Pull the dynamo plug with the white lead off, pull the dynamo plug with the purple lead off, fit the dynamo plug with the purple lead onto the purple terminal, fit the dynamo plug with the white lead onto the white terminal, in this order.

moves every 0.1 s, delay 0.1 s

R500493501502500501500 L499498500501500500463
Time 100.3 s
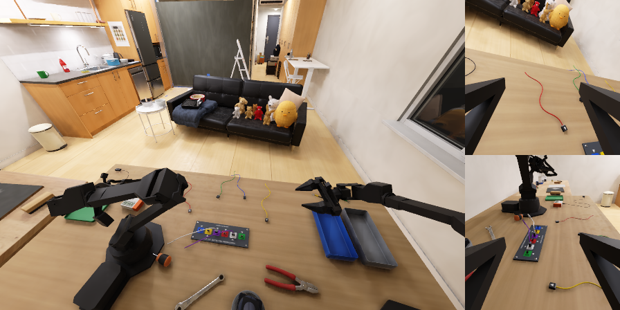C539 R563623339402519498498500600066 L407615358546538580587463468066

L500498500500502502500
L501497499499506503500
L503498499498513504500
L505499499497519505500
L508502499496525505500
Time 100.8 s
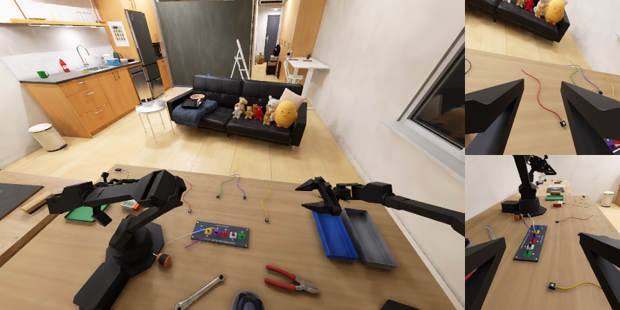C539 R563623339402519498498500600066 L408615358554540574584464459029

L511506500496530506500
L514509501496534507500
L515511503496537508500
L516512504497538510500
L516514505498538511500
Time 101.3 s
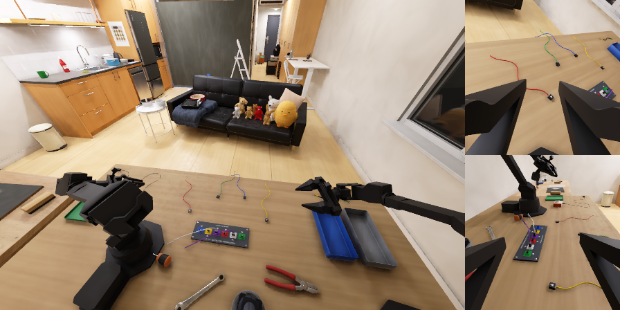C539 R563623339402519498498500600066 L414619357577549540559467427029

L518514507500538512500
L520514508501538513500
L524513508504538513500
L528513506505538512500
L531512502507538511500
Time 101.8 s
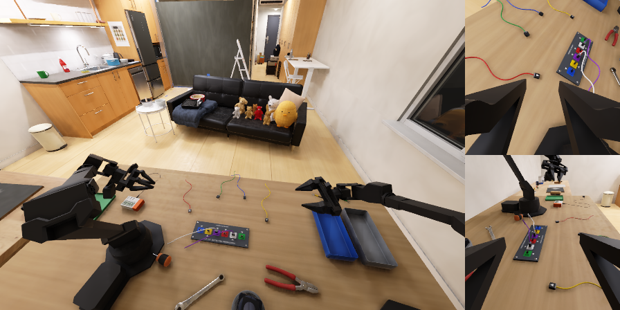C539 R563623339402519498498500600066 L422625359579561502523473406029

L534512498508538510500
L536512493509538508500
L539511489509538507500
L540510485509538506500
L541509482509539505500
